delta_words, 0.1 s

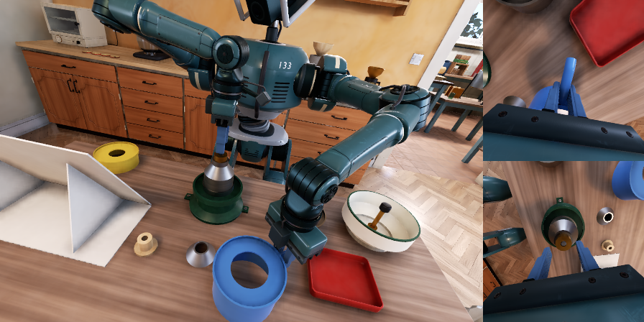R -16 267 484, -1 100 -1, -8 -1 -100, 48. L 137 407 269, -1 100 0, 50 0 -87, 16. Base. Camera 481, 7 54 84, 99 -13 0

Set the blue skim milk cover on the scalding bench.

R right 1 tipaway 0 L right 0 tipaway 0 close 16 B500500500
